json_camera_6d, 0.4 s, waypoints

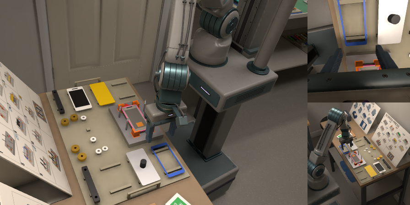R 20 97 911, -14 74 66, -88 21 -42, 69. Base. Camera 746, 14 -74 -66
{"arm": {"position": [0.020, 0.097, 0.911], "rotation": [0.449, 0.642, -0.621, -0.883, 0.212, -0.419], "gripper": 0.069}, "base": [0.000, 0.000, 0.000]}

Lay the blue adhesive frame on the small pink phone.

{"arm": {"position": [0.049, 0.144, 0.898], "rotation": [0.450, 0.639, -0.624, -0.883, 0.211, -0.420], "gripper": 0.069}, "base": [0.000, 0.000, 0.000]}
